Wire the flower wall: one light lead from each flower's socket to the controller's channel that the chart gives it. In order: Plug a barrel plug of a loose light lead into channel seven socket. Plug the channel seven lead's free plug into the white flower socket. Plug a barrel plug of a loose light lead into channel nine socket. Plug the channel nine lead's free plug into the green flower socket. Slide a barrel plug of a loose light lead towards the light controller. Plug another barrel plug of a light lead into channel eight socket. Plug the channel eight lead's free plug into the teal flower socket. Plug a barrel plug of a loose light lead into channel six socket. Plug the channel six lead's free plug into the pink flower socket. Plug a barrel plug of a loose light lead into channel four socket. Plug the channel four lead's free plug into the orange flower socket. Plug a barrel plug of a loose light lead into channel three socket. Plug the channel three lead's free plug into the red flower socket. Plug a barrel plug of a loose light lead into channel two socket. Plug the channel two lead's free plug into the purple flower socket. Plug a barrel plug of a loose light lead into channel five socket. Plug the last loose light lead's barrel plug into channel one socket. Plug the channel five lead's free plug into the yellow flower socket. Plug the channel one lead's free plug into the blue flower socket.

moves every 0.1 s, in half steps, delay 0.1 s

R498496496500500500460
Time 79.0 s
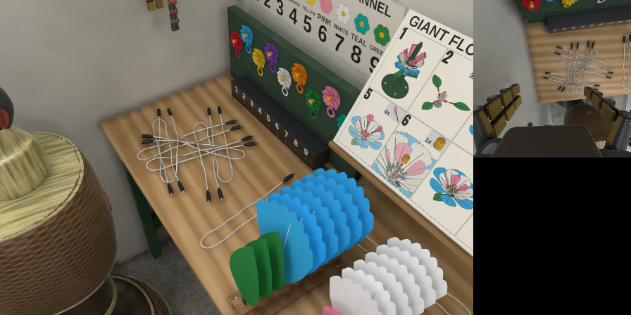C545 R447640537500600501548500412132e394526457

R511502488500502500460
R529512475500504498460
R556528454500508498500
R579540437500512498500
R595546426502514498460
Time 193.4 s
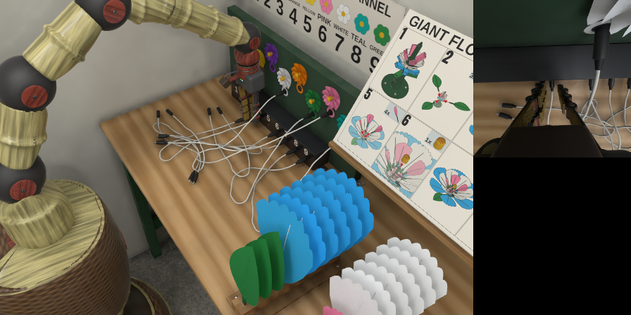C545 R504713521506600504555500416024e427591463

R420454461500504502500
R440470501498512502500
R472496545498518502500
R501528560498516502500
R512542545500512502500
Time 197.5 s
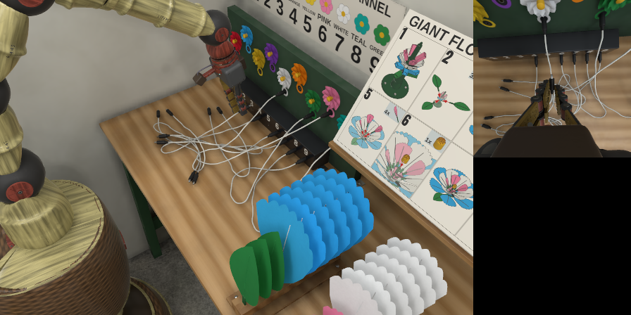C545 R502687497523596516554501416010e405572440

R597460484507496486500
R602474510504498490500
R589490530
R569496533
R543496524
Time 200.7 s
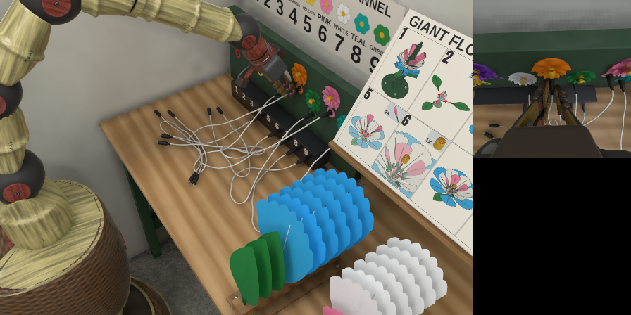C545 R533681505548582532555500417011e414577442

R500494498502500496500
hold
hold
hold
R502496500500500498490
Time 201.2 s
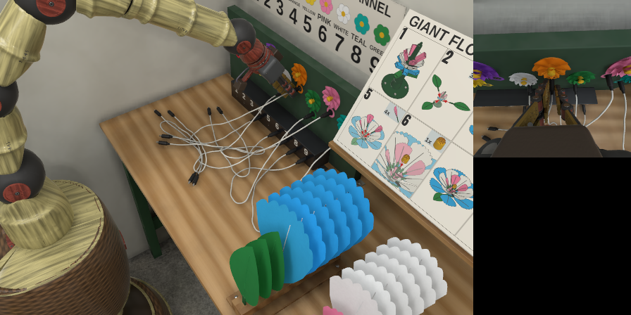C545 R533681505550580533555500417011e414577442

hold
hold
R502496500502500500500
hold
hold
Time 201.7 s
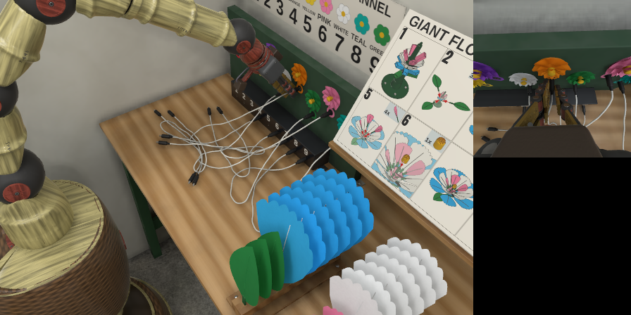C545 R533681505550580533555500416010e414577442

hold
hold
hold
R502500502504498494500
R504502502506498490500
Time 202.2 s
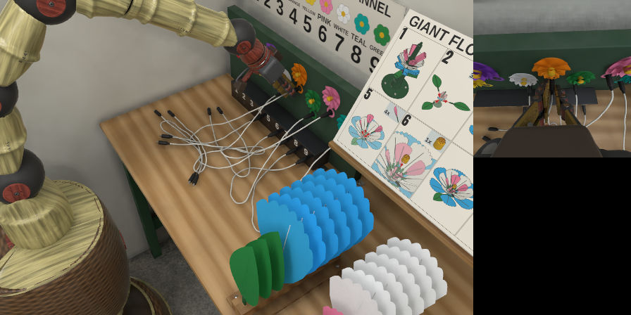C545 R533681505550580533555500416010e414577441

R506502504
R510500506502500496500
R516498509
R518498511
R514498509500500500500
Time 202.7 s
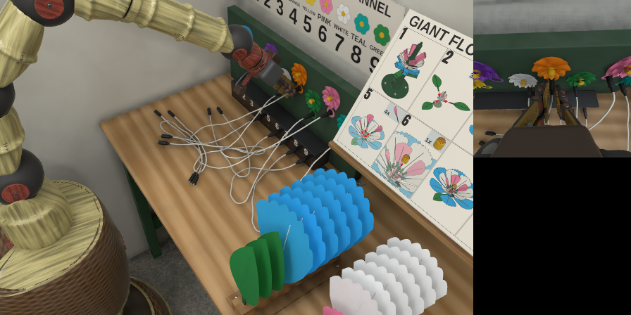C545 R534681506553577535555500417011e414578442

R510498506
R502498502
R496498498
R494498498
hold
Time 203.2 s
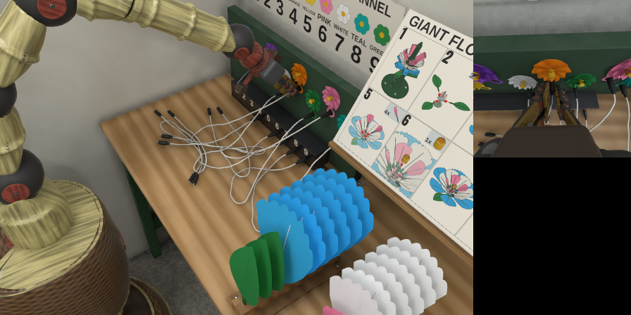C545 R534681506554577535555500417010e414578441

hold
R494498498500500500513
hold
hold
hold
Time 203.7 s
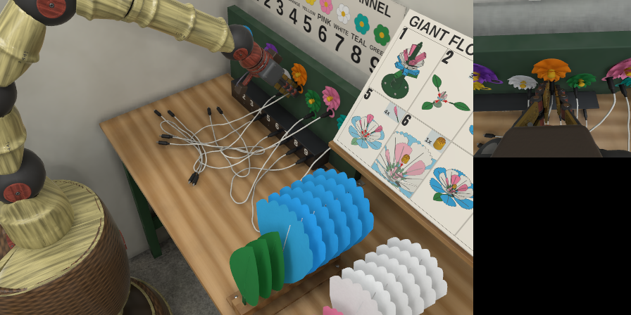C545 R534681506554577535555499416010e413578441

hold
hold
hold
hold
R492488492
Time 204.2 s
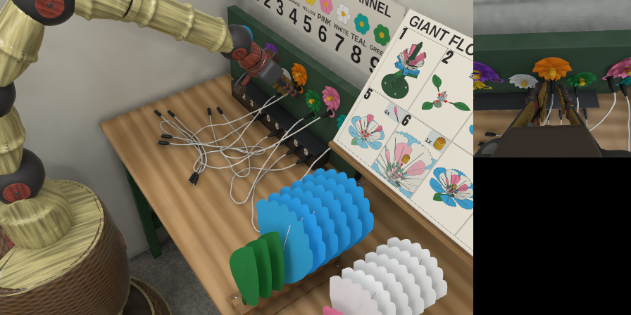C545 R533681506554577535555500416023e413578441

R475472481
R448462464
R414466446
R392482439498494504500
R382498447496486506500
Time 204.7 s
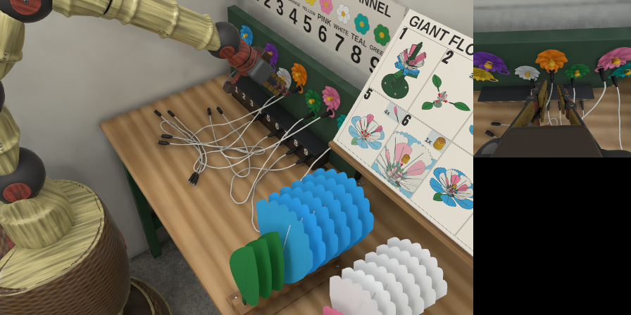C545 R521676498554576535555500417023e398571433

R387518475491468512500
R395538514483446519500
R410550550475430525500
R425558575469420525500
R430558587467416521500
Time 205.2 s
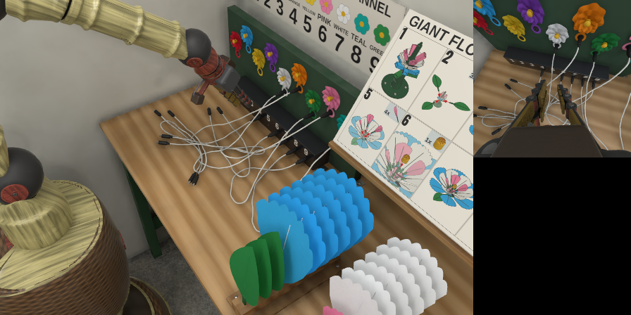C545 R495683499528587540583499444023e395572433

R432558591465414515500
R430556591464414508500
R432556593464414504500
R446560594466420499500
R470562597470430495500
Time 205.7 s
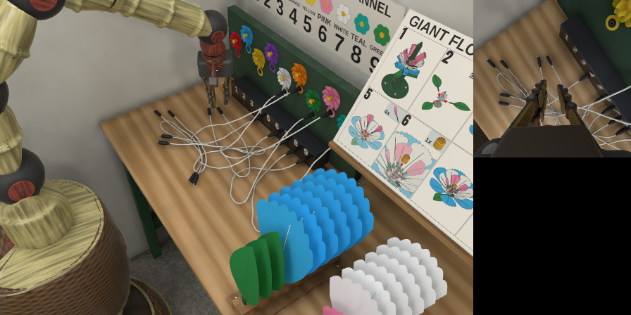C545 R479698523497598518599500516023e410581455

R499562582480448493500
R526556555492474496500
R533544525
R522532507
R506518498502502500500
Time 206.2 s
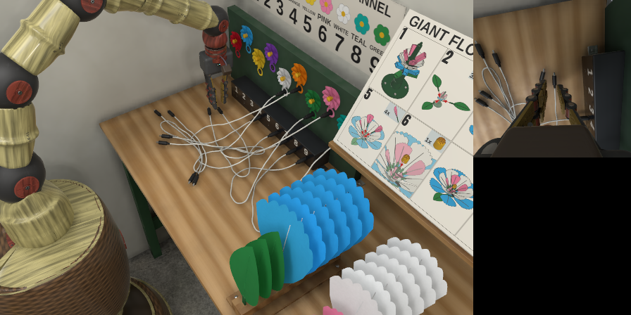C545 R481713539497600504590501545023e418592470

R500506498
R500498498
hold
hold
hold
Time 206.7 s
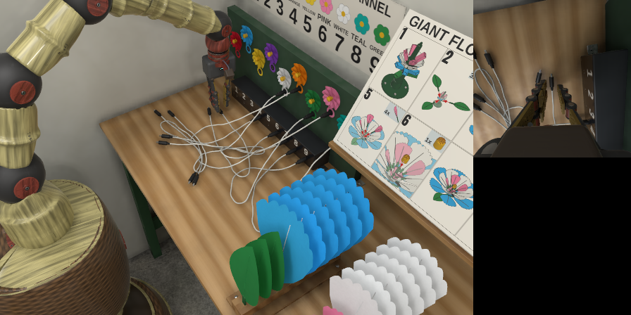C545 R481715539497600504590501544023e419593470

hold
R498496496
hold
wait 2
R500510496500498500500
R500524494
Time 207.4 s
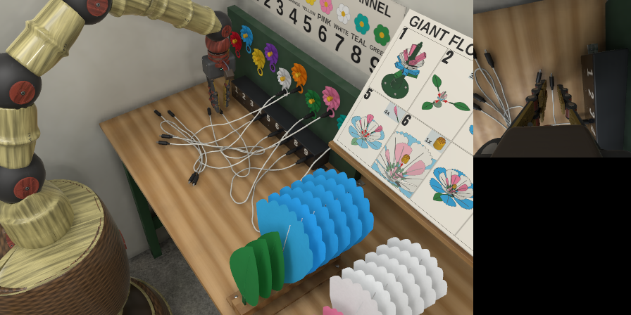C545 R481715538497600505590500544023e419593470

R500530494500498500500
R500522498
R500514498
R498508498
R500504498
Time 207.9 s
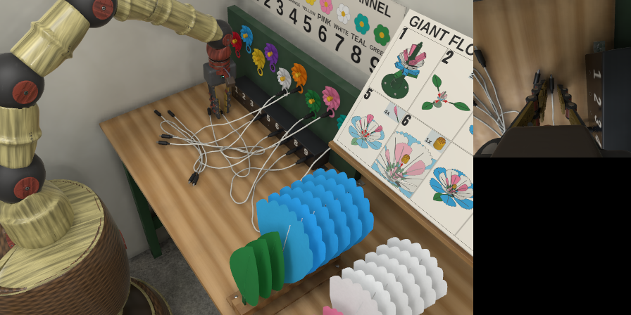C545 R481721538497600504589501545023e421595471

R498502498502500500476
hold
hold
hold
hold
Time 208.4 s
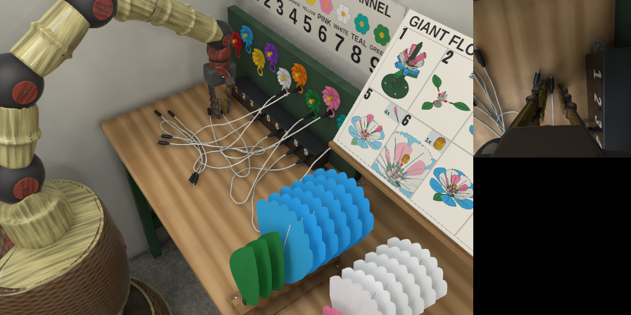C545 R481721538497600505589501545023e421596471

hold
hold
hold
hold
hold
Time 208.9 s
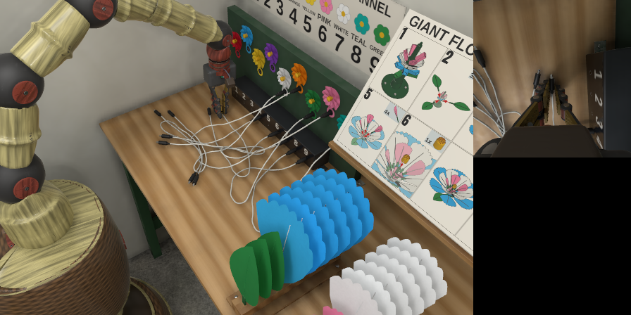C545 R481722538497600505589501545010e421596472

hold
hold
R500476496500502498500
R498450492500510498500
R495422476500538498500
R488414457500570500500
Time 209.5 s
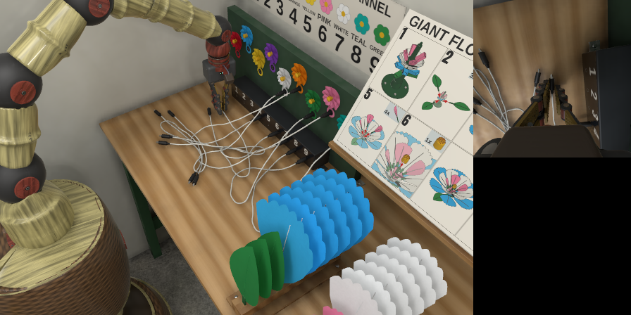C545 R481714536499600505594500535010e417591468

R486424447500590500500
R486440447500598502500
R488454447498600502500
R492454452498598500500
R502456458498598500500
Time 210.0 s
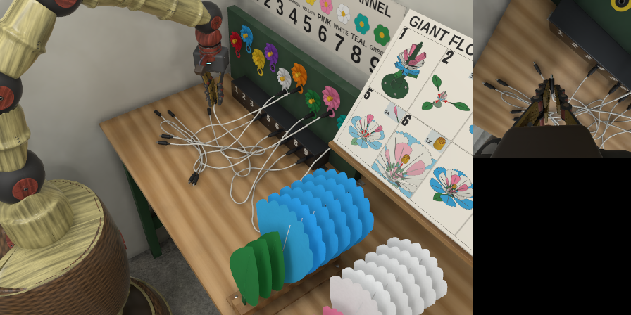C545 R478700524503600505589500455010e408581456

R519460471500594500500
R554484502500570502500
R583514534498540502500
R582556544498516500500
R560582537500506498500
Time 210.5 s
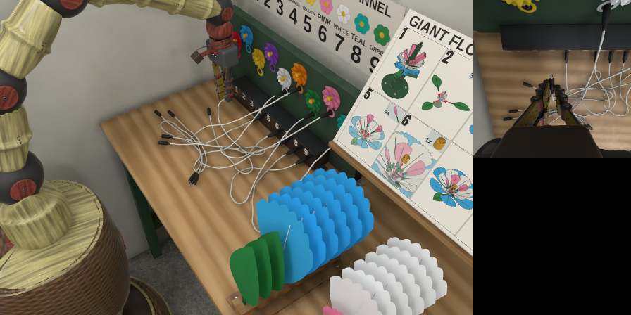C545 R492700526503600502555500417010e418586462

R529586517
R510572504
R498554496
R496534496
R500514498
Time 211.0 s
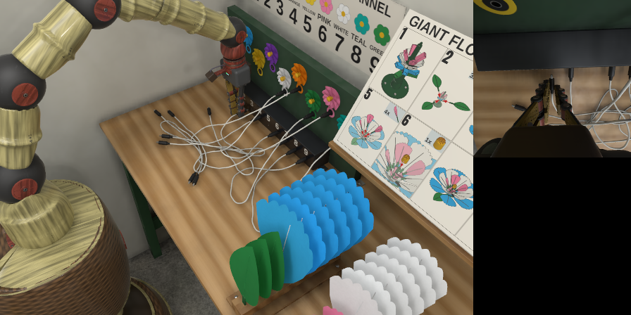C545 R496717529504600503555500416010e424594467

hold
hold
R498496498
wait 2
R502496500
R506496504
R510496506
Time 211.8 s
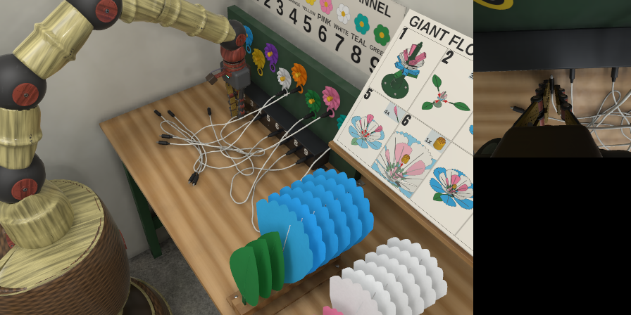C545 R496718529504600503555500416010e425595468

R512498507
R512496505
R512494505
R514494507
R516496507
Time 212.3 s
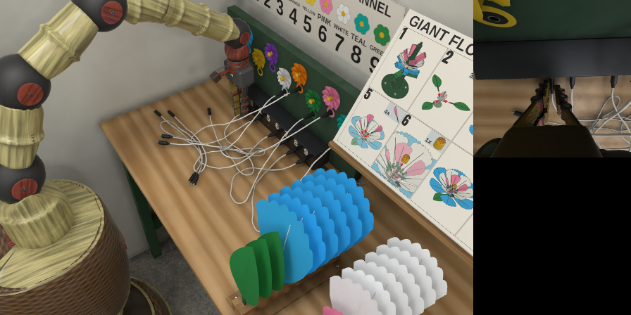C545 R499718531504600502555500416010e427597469

R518496509
R520496509
R520496509
hold
R504494500
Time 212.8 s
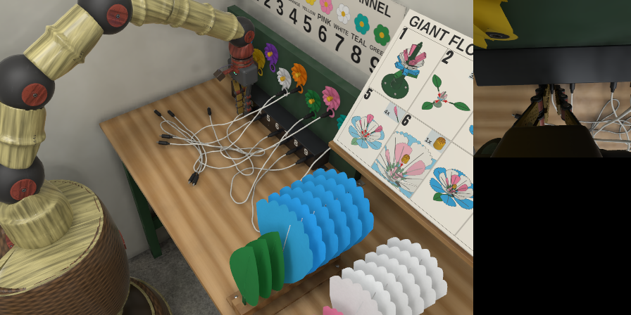C545 R501718532502600502555500417010e429599471

R494494496
R494494494
R494494494
hold
hold
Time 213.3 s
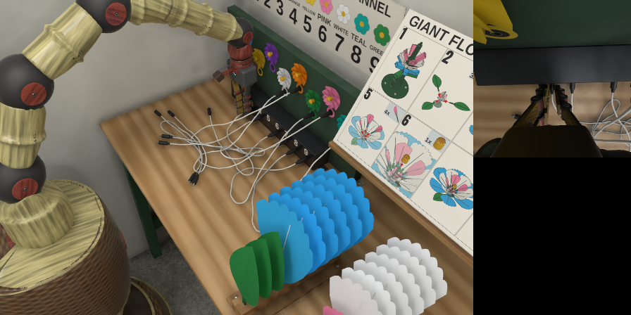C545 R501718532504600503555500416010e427597470

R498494496
hold
hold
hold
R496494496500500500514
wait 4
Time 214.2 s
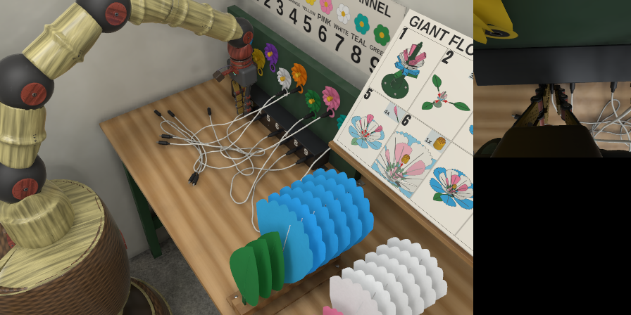C545 R501718532504600503555500416014e427597469

hold
hold
hold
R496488496
R488464491
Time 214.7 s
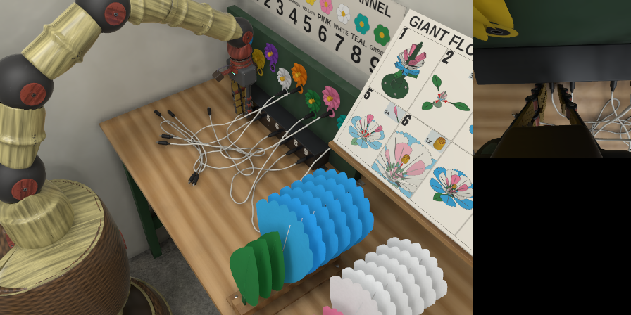C545 R500717532504600503555500416024e427597469

R471444487500490500500
R445436486502466500500
R422452493500440500500
R418472508500418500500
R423494521500404502500
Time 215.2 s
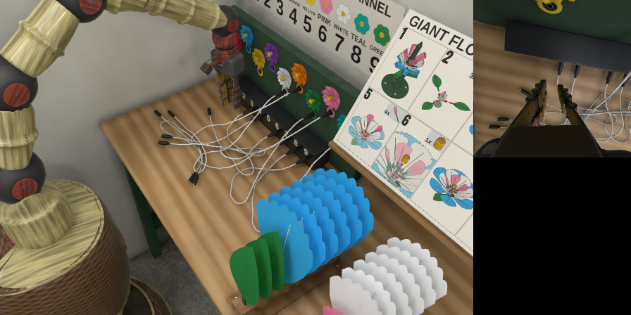C545 R486706531504600505581499442024e416587464

R429508527500400502500
R435516525500406502500
R445526520500422502500
R461532512500444502500
R480532505500470502500
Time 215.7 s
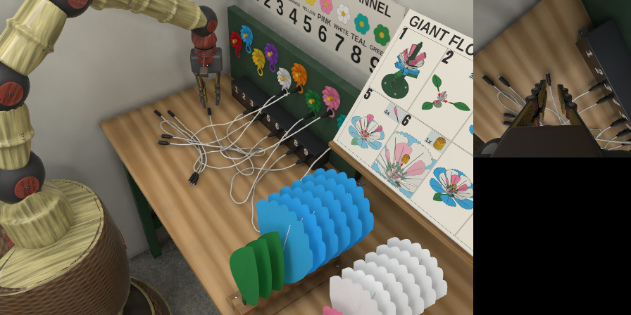C545 R472711537500600505599500510024e412587466

R494522502
R498510498
hold
hold
hold
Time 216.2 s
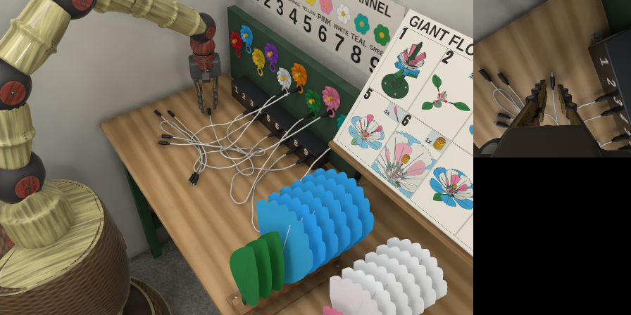C545 R471715537499600505599500515024e412588467

R502510496
R504524496
R502530496
R502522498
R498514498
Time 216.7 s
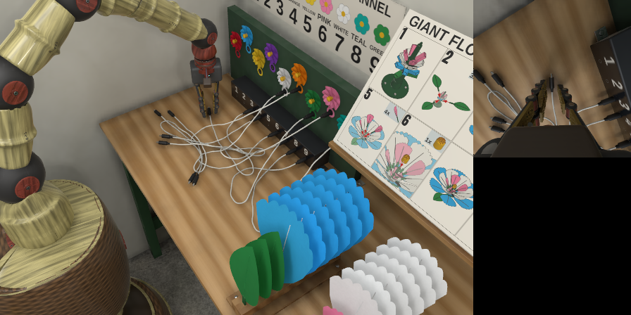C545 R472720537499600505599501515024e414591469

R498508496
R498504498
R500502498500498498476
hold
hold
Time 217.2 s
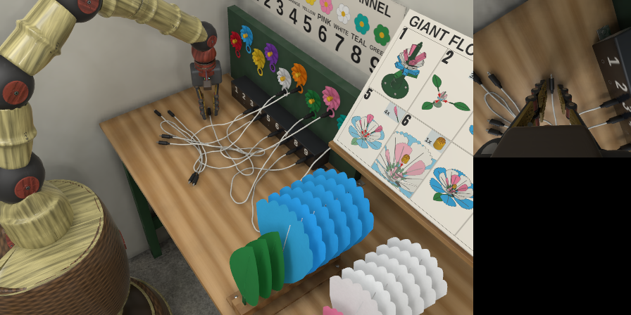C545 R471721537499600505599500516024e414591470

hold
R500502496502500500500
hold
hold
hold
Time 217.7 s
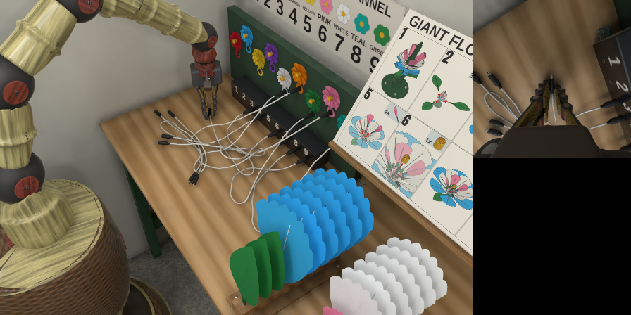C545 R471722537499600505599501515011e415591470

hold
hold
hold
hold
R500478498500502500500
R500454504502508500500
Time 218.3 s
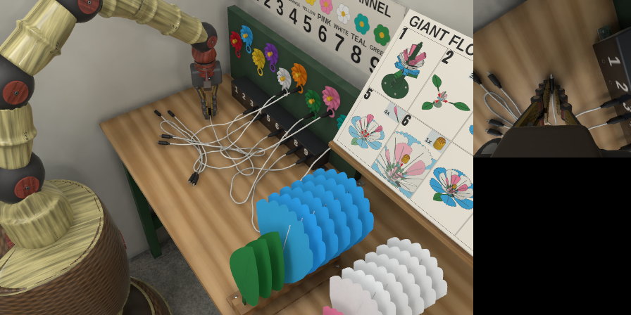C545 R472721537499600505599501515010e414591469

R499426522510530498500
R496416542516556499500
R496420558520574497500
R497436566522582495500
R501448570522586491500
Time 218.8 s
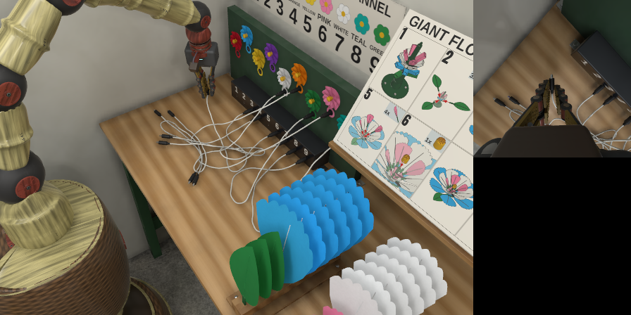C545 R471704548506598517595499468010e407584465

R505450572523586487500
R519454577519580485500
R535462580515570485500
R549480566510546490500
R552492548506522494500
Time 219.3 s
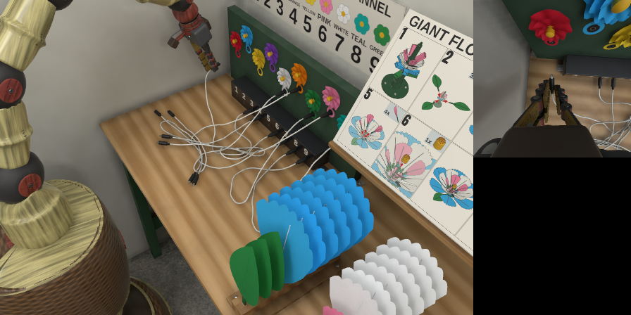C545 R477695567528594519558499418010e404586473

R543496526
R527496513502502498500
hold
hold
R500496498
